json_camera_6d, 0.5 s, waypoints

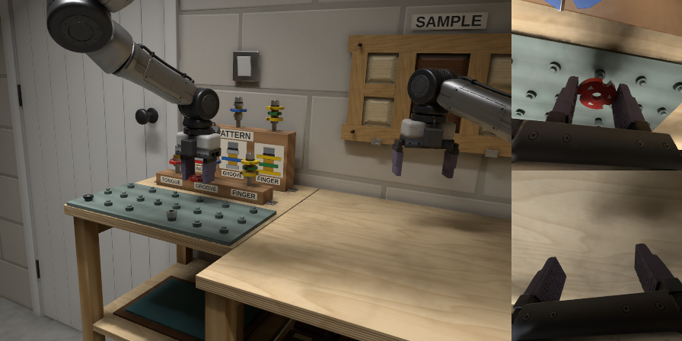R 353 -2 880, -3 97 24, 100 5 -7, 94. L -138 13 1002, -3 97 24, 88 14 -45, 48. Base. Camera 325, 3 -97 -24
{"right": {"position": [0.353, -0.002, 0.880], "rotation": [0.080, -0.233, 0.969, 0.996, 0.047, -0.071], "gripper": 0.094}, "left": {"position": [-0.138, 0.013, 1.002], "rotation": [0.468, -0.195, 0.862, 0.883, 0.139, -0.448], "gripper": 0.048}, "base": [0.000, 0.000, 0.000]}

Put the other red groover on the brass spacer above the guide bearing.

{"right": {"position": [0.352, -0.002, 0.880], "rotation": [0.080, -0.233, 0.969, 0.996, 0.047, -0.071], "gripper": 0.094}, "left": {"position": [-0.167, -0.079, 1.045], "rotation": [0.469, -0.194, 0.862, 0.883, 0.138, -0.449], "gripper": 0.039}, "base": [0.000, 0.000, 0.000]}
